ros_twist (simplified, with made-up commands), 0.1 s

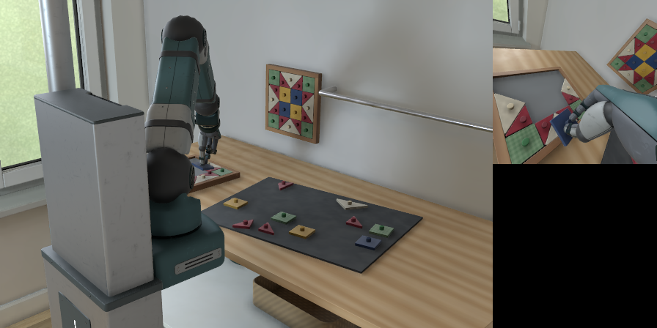R 495 458 83, -18 13 -98, 88 46 -10, 0, tips 15 36 124, 16 59 125, 7 44 69. Base. Camera -555 -965 710, 61 71 -34, 76 -65 0

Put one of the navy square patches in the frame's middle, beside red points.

twist: {linear: {x: 0.094, y: 0.171, z: -0.019}, angular: {x: 0.07, y: 0.15, z: -0.24}}
gripper: {position: 0.000}
thumb: {thumb_x: 0.000, thumb_y: 0.000, thumb_z: 0.000}
index: {index_x: 0.000, index_y: 0.000, index_z: 0.000}
middle: {middle_x: 0.000, middle_y: 0.000, middle_z: 0.000}
cmd_vel: {linear: {x: 0.000, y: 0.000}, angular: {z: 0.00}}
